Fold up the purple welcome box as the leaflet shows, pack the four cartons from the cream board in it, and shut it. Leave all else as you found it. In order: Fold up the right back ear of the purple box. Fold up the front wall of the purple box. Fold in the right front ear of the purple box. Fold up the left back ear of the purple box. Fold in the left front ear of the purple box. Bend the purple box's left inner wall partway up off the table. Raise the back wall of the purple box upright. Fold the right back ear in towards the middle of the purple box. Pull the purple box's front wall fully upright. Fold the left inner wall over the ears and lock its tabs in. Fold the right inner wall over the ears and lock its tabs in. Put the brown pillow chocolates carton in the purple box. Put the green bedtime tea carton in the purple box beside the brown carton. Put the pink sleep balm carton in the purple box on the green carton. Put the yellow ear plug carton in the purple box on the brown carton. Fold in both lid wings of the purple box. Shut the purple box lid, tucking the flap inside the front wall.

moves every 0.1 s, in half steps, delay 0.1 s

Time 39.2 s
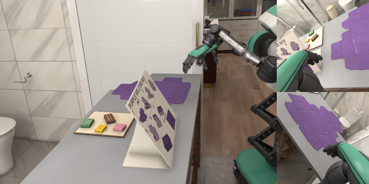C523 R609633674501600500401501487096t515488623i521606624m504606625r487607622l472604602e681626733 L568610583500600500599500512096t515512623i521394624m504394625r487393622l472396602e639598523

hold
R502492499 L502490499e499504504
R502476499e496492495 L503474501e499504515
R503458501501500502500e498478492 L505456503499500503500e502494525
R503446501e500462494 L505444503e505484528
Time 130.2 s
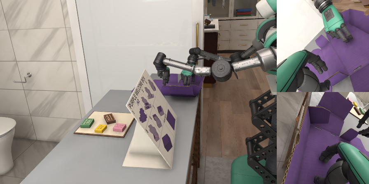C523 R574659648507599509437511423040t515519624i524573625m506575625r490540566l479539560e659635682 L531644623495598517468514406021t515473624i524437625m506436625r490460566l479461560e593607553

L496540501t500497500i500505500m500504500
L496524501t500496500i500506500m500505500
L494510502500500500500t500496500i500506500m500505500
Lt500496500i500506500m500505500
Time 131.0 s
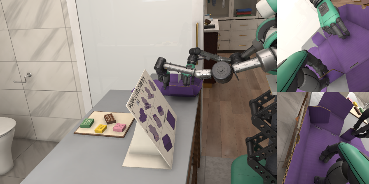C523 R574659648507599509437511423040t515519624i524574625m506575625r490540566l479539560e659635682 L531648623494598517468514406002t515465624i524449625m506447625r490460566l478461560e594609553

Lt500496499i499502499m500502499l500500499
Lt501485495i498508497m499506496r500500498l500500498
Lt503475489i496513494m499511493r500500497l501500497
Lt503472486i496515493m499513492r500500497
Lt503472487i496516493m499513493r500500497l501499497
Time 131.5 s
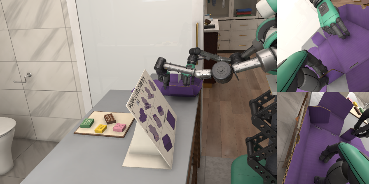C523 R574659648507599509437511423040t515519624i524574625m506575625r490540566l479539560e659635682 L531648623494598517468514406000t515462624i523449625m506449624r490460564l479461558e594609553

Ri502521501 Lr500500497
Li498517492r500500497l501500498
Lr500500497l500500498
L496502499
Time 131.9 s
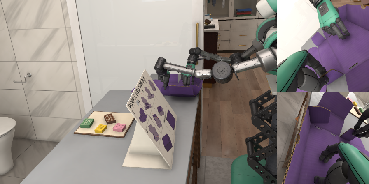C523 R574659648507599509437511423041t515519624i524574625m506575625r490540566l479539560e659635682 L531648623494598517468514406000t515462624i522450625m506450625r490460561l479460555e594609553

L502500499i496514493r500500497l500500498
L508498498
Ri501521501 L512494498r500499498l500499498
L516494499501500502500
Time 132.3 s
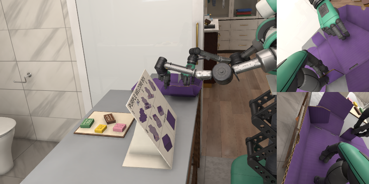C523 R574659648507599509437511423040t515519624i524574625m506575625r490540566l479539560e659635682 L532647622494598517468514406000t516463624i527451625m506450624r491460558l479460553e594612551

L522496497502500508500e509534457
L526498496505500515500t503471486i493513494r499499499l500499499
L532500494508498525500
L534504493510498530500
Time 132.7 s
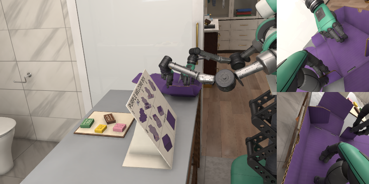C523 R574659648507599509437511423040t515519624i524573625m506575625r490540566l479539560e659635682 L536645622484597519468513406000t514463624i527451625m506450624r490459557l478459551e598620540

L534508493512498532500t505471486m499511494r500498499
Ri501522500 L532512494512496532500
L531516492512496532500
L531518492509498529500t507470486i493513493
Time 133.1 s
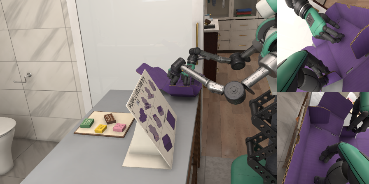C523 R574659648507599509437511423040t515519624i523574625m506575625r490540566l479539560e659635682 L542645620456586528468514406000t513463624i526452625m503450624r490457556l478459551e607631527

Ri502522501 L527518493506498519500
L523520494502500508500
L523522494
Ri502521501 L523526494499500498500
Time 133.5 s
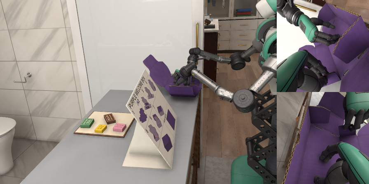C523 R574659648507599509437511423041t515519624i524574625m506575625r490540566l479539560e659635682 L547647618447579530467514406000t511463623i522451625m502450624r490457556l478459551e612635521

L521530493t510471486i497515493
L519532494
L513532496
L510530497
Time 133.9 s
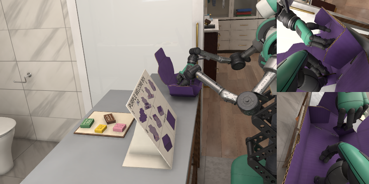C523 R574659648507599509437511423041t515519624i524575625m506575625r490540566l479539560e659635682 L551650617446579530468514406000t511463623i525452625m502450624r490457556l478459551e616637518

L505528496
L499524498t511470486i494515492
hold
hold
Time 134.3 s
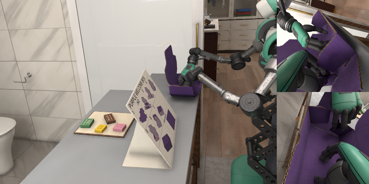C523 R574659648507599509437511423041t515519624i524575625m506575625r490540566l479539560e659635682 L552651616446579530468514406000t511462623i523451625m502450624r490457556l478459551e617637517

L496518501
L498520501
Ri502520501 L497522499
L497522499
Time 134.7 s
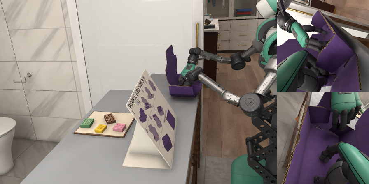C523 R574659648507599509437511423041t515519624i524575625m506575625r490540566l479539560e659635682 L553652616446579530468514406000t511462623i522451625m502450624r490457556l478459551e617637516

hold
Lt512471486i496517491
hold
hold
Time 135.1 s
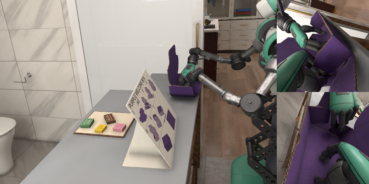C523 R574659648507599509437511423041t515519624i524574626m506575625r490540566l479539560e659635682 L553653616446579530468514406000t512462623i523451625m502450624r490457556l478459551e617637516

R501512502t500505500i501500501m500496501
R498482501i500496500
R495454497t500505500i500492499m500495500
R496430499504500499500i499494498m500498499l500500499
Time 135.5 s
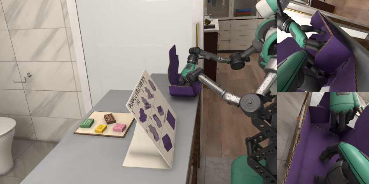C523 R574657648509599511437514423034t515523624i524573626m506571626r490540566l479539560e657633682 L553653616447579530468514406000t512462623i523451625m502450624r490457556l478459551e617638516

R504426507499496503500t501512497i499492498m500494498r500500498l500500498 L496514499t512471486i495518490
R510432518494492506500t500502500i500499500m500499500r500501500l500500499
R519450534489486512500t501508498i500496500m500496499r500500498l500500499e521500518
R528470546485482518500t500495501i501502501m500501501r500500501l500500501
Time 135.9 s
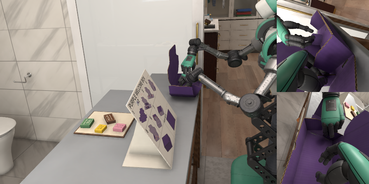C523 R576642650505599509440510421022t515530623i523567625m506567625r490540565l478539559e657630685 L553653616447579530468514406000t512462623i523451625m502449624r490457556l478459551e617637516

R531484551481480519500
R532492553481480519500
R531496551483478518500
R529500545483478518500
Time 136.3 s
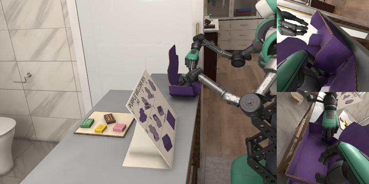C523 R582638660490599496452492413027t515526624i524568625m506568625r490540566l478539559e668633691 L553653616447579530468514406000t512462623i523451625m502449624r490457556l478459551e617637516

R519508534481480519500
R511518520483482518500
R503516510489488510500
hold
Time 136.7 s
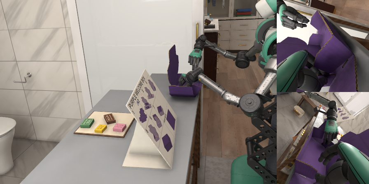C523 R586639665478596481467475409027t515526624i524568625m506568625r490540566l478539560e674636691 L553653616447579530468514406000t512462623i523451625m502449624r490457556l478459551e617637516

hold
hold
Lt513471486i495519490
hold
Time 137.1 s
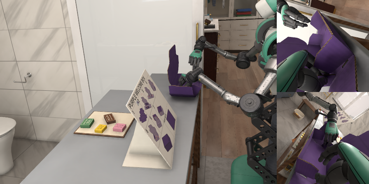C523 R586639665478596480468474409027t515526624i524568625m506568625r490540566l478539560e674636691 L553653616447579530468514406000t512462623i523451625m502449624r490457556l478459551e617637516

R499502498
Li494520489
R498502501
hold
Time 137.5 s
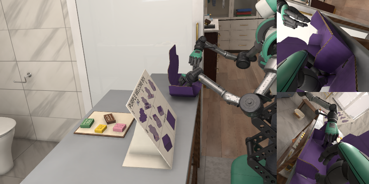C523 R586639665478596480468474409027t515526624i524568625m506568625r490540566l478539560e674636691 L553653616447579530468514406000t512462623i523451625m502449624r490457556l478459551e617637516

hold
R497516499t500502500i500497500m500497500
R497530499t500504500i500495500m500495500
R497536499
R497534499t500504500i500495500m500495500
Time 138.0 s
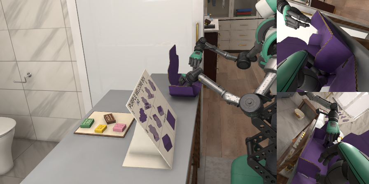C523 R586644665478596480468474409020t515529624i524564625m506564625r490540566l478539560e676638690 L553653616447579530468514406000t513462623i523451625m502449624r490457556l478459551e617637516

R497534499t500503500i500495500m500495500
R496530501t500503500i500495500m500495500
R496518501t499503500i500495500m500495500
R498508501t499503500i500495500m500495500
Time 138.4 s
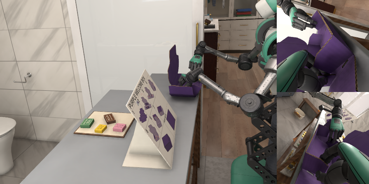C523 R586649665478596480468474409012t516532624i524559625m506559625r490540566l478539560e677639689 L553653616447579530468514406000t513462623i523451625m502449624r490457556l478459551e617637516

Rt500504500i500495500m500495500
Rt500504500i500494500m500495500
Rt500504500m500496500
R496502501t500504501i499498500m500497500
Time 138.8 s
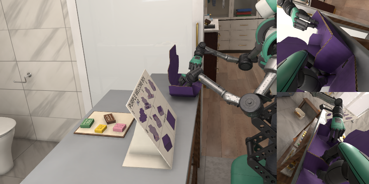C523 R586650665478596480468474409002t515536624i525553626m506552625r490540566l478539560e677639689 L553653616447579530468514406000t513462623i523451625m502449624r490457556l478459551e617637516

R490508501t501506498i498496498m500498498
R482516504t502517493i497490495m499493495r500500497l501501498
R480520502t503527487i496485493m499488492
R480522504t503528487i496484493m499487493r500500497l501501497
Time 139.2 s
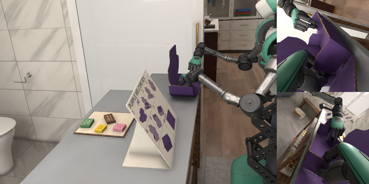C523 R584652665478596480468474409000t515539624i523552625m506551624r490540564l479540558e675639688 L553653616447579530468514406000t513462623i523451625m502449624r490457556l478459551e617637516

R482524504r500500497
R483526506499498498500i498483493m500486492r500500497l500500498
R485518505496496489500r500500497l500500498
R488512502493494477500t504525488i499483492r500500497l500500498
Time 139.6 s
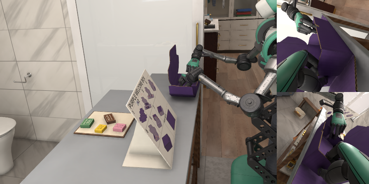C523 R581655666480596479469474409000t515540623i523552626m504551625r490540561l479540556e672638688 L553653616447579530468514406000t512462623i523451625m502449624r490457556l478459551e617637516

R492510501491492471500
R494510502490490470500t501525488i494484493r500501497l500501498 Lt513470485
R497510503489490468500
R497510503490490470500
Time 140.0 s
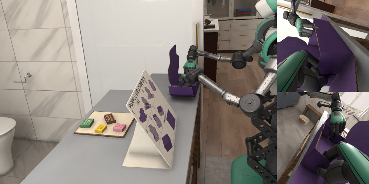C523 R580655666500596472468474409000t517540623i528552626m506551625r490541558l479541553e661632687 L553653616447579530468514406000t513462623i523451625m502449624r490457556l478459551e617637516

R499512503495494478500i490483492r499501499l500501498
R497516503498496486500
hold
Rm499488493r500502500
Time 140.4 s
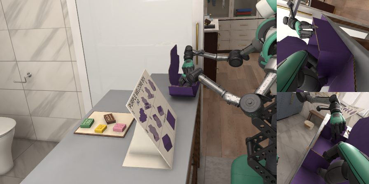C523 R580655666509595470470474408000t516539623i528552626m506550624r490541556l479542550e658630686 L553653616447579530468514406000t513462623i523451625m502449624r490457556l478459551e617637516

R499516504
Ri491482491 Lt510477491i495515492m503510496
L494506502t504492498i498505498m501504499
R499516503497500490500 L496502501t500501500i500499500m499500500
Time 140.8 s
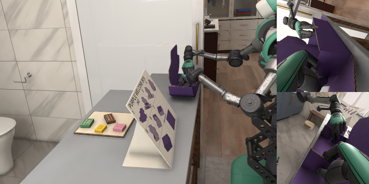C523 R580655666509595470469474408000t515540623i526552626m505550624r491543556l479542550e658630686 L553653616447579530468514406000t513462623i524451625m505449625r490457556l478459551e617637516

L498500501t499501500i499499500m498499500
L498498501t500501500i500498500m499498500
L497490503t501502500i500498500m499498500
L499478503t502505500i502488502m499493500r500501502l500501501
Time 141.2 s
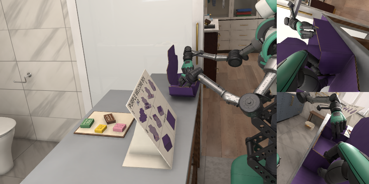C523 R580656666512594469469474409000t515540623i524553626m505551624r490543556l479542550e657630686 L553653616448580529468513406002t512465624i524449625m503447625r490457556l478459551e617637517

L499454503t502511500i500484501m501487500r500503503l501503503
L497432499499500498500t502515500i500483500m502483500r500502506l501502505
Ri494480490r499500499 L496422487501502489500i499487499m502485500r500501504
L493424473502506480500t501506500i500491499m503491500r500500503
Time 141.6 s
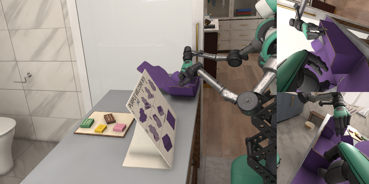C523 R580656666512594469469474409000t515540623i524553626m505551624r490543556l479542550e657630686 L553640615450581530468515406033t515479624i524431626m504430625r490460561l479461555e612633517

L489436459503508470500r500500502l500499503
L486450452503508463500i500498500r500500502l500500504
L485458446503508463500r500500502l500500503
L483460442503510463500r500500502
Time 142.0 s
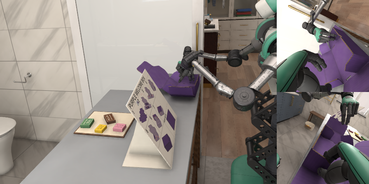C523 R580656666512594469469474409000t515540623i525553626m505551624r490543556l478542550e657630686 L552629607469589534467523409040t515481624i524426625m506426625r490460563l479461559e607627516

L483464434503510463500r500500502
L480474425503508463500r500500502
L476488413502508468500
L474502407501508472500
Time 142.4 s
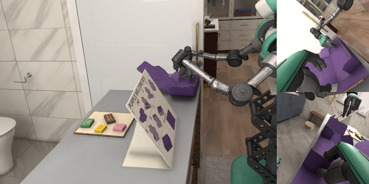C523 R580656666512594469469474409000t515540623i525553626m505551624r490543556l478542550e657630686 L549622592496593538468534412040t515481624i524426625m506426625r490460566l479461559e603621515

L474520414501506477500
L478542427500504481500
Ri493479490m500488494 L489562459500502487500
L496576489498502494500
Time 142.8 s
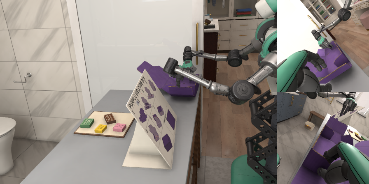C523 R580656666512594469468474409000t515540623i525553626m505551624r490543556l478542550e657630686 L545628576512591539470541414040t515481624i524426625m506426625r490460566l479461559e604620513

Ri493479489m499489494 L500582506
Rt501525488m497491496 L503576510
L504550505
Rm499489494
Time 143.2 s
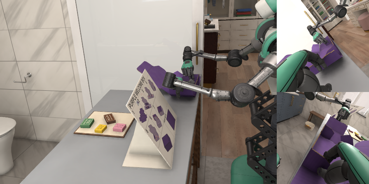C523 R580656666512594469468474409000t515540623i525553626m506551625r490543556l478542550e657630686 L546644576514591538470541414040t515481624i524426625m506426625r490460566l479461559e606624514

L499502503
hold
Rm502486492
hold
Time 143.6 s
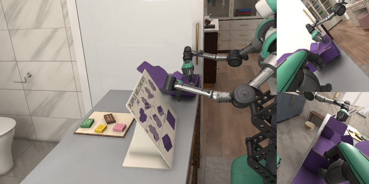C523 R580656666512594469468474409000t514540623i525552626m503551624r490543556l478542550e657630686 L546645576513591538470540414040t515481624i524426625m506426625r490460566l479461559e606624514

L500498500
Rt502524489i493478489m500489494 L502494499
hold
Rm498490495
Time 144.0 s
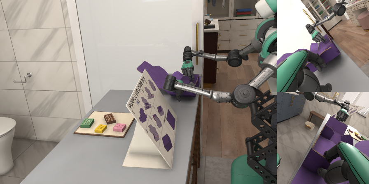C523 R580656666512594469468474409000t515540623i525552626m508551625r490543556l478542550e657630686 L546644576513592538470540414040t515481624i524426625m506426625r490460566l479461559e606624514

Rm497492496
hold
R502508499500500500500i493478488m499489494 L500492500t500498500i500504500m500503500
R502508499500502506500 L496456495t500496500i500505500m500504500
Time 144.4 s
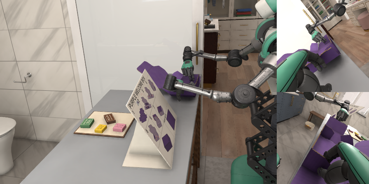C523 R580656666512594469468474409000t515540623i525553626m507551625r490543556l478542550e657630686 L546644576513592538470540414039t515481624i524426625m506426625r490460566l479461559e606624514

R504508499500504513500 L496420493i500505500m500504500
R504508499499506517500m497491496 L497406499499498503500t500497500m500503500
R504508499497506518500 L501414516498498507500t500501500m501500500
R505508496497506518500 L506442551497496516500t500493499i499505499m500503499r500500499l500500499
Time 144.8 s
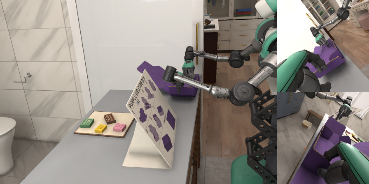C523 R580656666502595469468471410000t515540623i524552626m508552625r490543556l478542550e663634687 L546629576512592538470539413031t515477624i524431625m506431625r490460566l479461559e603619514

R503508497499506517500i494479489m497489494 L510470583495496523500t500499500i500501500m500501500r499500500l501500500
R504508499499504517500 L511490597493494525500t500495500i500503500m500502500
R504508501500504519500m498486492 L507500599494494527500t501488497i499505498m500506498r500500498l500500498e495508523
R502510499500506519500m500485491 L500516597494494527500t500499500i500500499m500501500r501500500l500500501
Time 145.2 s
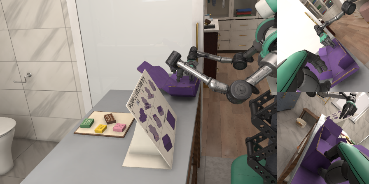C523 R580656665487594468469466411000t514540623i524552625m505552626r490543556l478542550e669638686 L547623595493594533467529410021t515471623i523435625m506434624r490460565l479461559e602620518

R501508497499506517500 L489528594494494527500t500504501i500496501m500498501r500500501
R502508499t503523490m497487493 L478536589494492527500t499508502
L474544582494492527500
R501508502499500503500t504523490m498485491 L474552569495494525500
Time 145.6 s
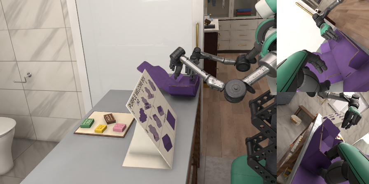C523 R580656665480593468469463412000t513540623i524551625m503553626r490543556l478542550e672640686 L543629613473592528467518407027t515474624i523431626m506432625r490460566l479461560e600622527

Ri495481490m502482488 L480552555496496520500
R498508501 L487534532
Rm497486491 L495514510
L498502501501500502500
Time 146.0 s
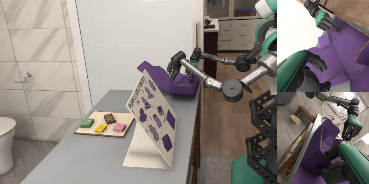C523 R580656665479592468469463412000t514540623i523551625m506552626r490543556l478542550e673640686 L540636621465590525468514406028t515475624i523431626m506432625r490460566l479461560e600624531

hold
L497504499500500500500t500496500i500505499m500503500
L492514501499500496500t500495500i500506499m500505500
L487524500498502494500t500495500i500506500m500505500
